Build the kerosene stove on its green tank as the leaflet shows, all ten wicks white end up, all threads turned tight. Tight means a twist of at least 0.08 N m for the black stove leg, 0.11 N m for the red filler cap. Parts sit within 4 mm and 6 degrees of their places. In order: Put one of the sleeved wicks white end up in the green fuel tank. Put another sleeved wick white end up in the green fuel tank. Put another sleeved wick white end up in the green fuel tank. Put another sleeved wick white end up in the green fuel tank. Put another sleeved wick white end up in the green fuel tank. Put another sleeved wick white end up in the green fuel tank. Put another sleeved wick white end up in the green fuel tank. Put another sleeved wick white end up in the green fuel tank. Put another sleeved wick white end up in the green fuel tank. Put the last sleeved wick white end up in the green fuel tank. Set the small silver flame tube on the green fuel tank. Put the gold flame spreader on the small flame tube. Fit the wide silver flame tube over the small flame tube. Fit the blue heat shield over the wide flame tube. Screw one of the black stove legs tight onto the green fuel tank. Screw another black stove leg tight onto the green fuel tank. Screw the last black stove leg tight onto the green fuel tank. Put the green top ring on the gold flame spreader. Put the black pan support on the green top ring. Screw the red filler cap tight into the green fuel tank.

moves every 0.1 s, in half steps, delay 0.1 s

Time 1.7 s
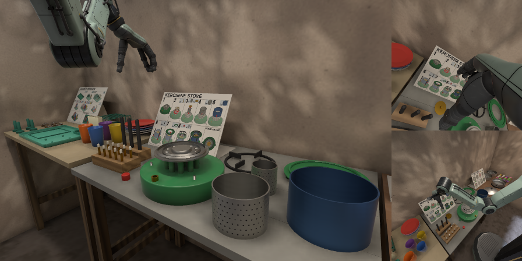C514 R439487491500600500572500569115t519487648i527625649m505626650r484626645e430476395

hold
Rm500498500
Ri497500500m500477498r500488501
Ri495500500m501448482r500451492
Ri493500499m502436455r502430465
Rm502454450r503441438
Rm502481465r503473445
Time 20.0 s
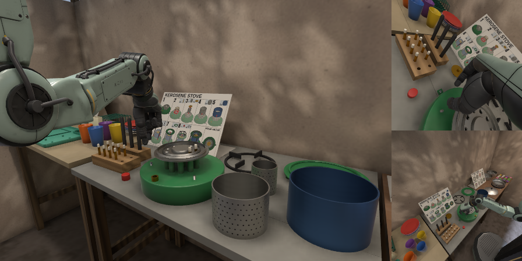C514 R456547436501600500506500600019t520529649i520583650m508552589r486548579e439503323

R415522550501504502500
R415522552501506502500
R414522551501506502500
R417522549502506499500
R424520544
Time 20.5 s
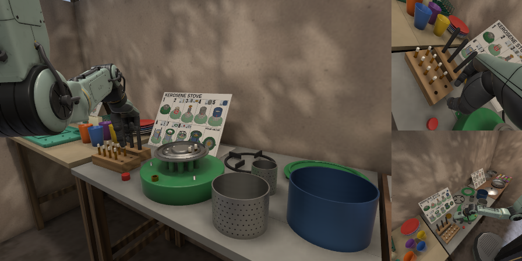C514 R434552449500600499511501599019t520529649i520583650m508553589r486548579e439503333

R441514534501502502500
R461508521
R485504509501502502500
R497500502
hold
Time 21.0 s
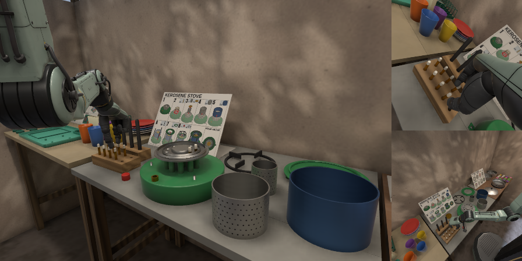C514 R421556457501600500514500599019t520529649i520583650m508553589r486548579e437502342

hold
R501520497t500502500i500497500
R501538497t500505500i501494500
R499536498
R500522500501498502500t500504500i501494500
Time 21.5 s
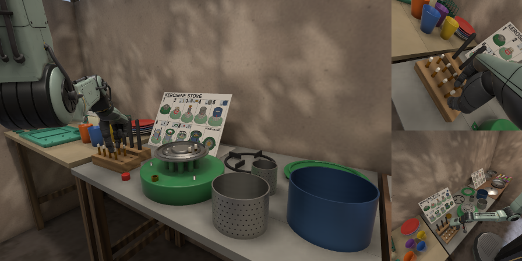C514 R421561456500600500514500599014t520533649i521579650m508553589r486548579e437502341

Rt500504500i500494500
R500502500500500500500i500494500
R500500500t499504500i500494500
Rt500504500i501494500
Rt500504500i501494500
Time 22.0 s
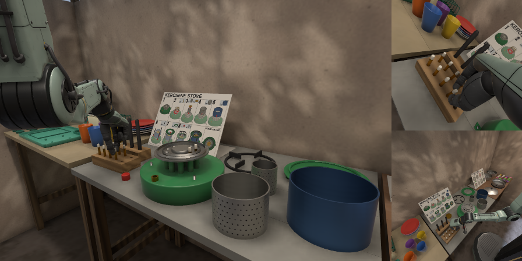C514 R420563457500600500513500599004t519538649i521570651m508553589r486548579e437502341

Rt500504500i501494500
Rt500505500
Rt500503499i500496498
Rt501507498i501492497m500500497r500501498
R500498500t501510496i502489495m500499496r500500496
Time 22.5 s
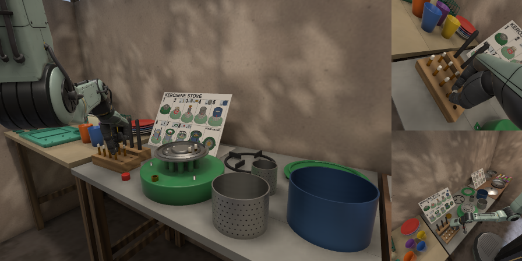C514 R420563456500600500513500599000t519541649i522566651m508553589r486548579e437502341

R500484500i502490496
R500466500t501511497i502489497m500500496r500500497
R502446499500502500500m500500496r500500497
R505430497500504500500m500500496r500500497
R524422493500510500500m500500496r500501497
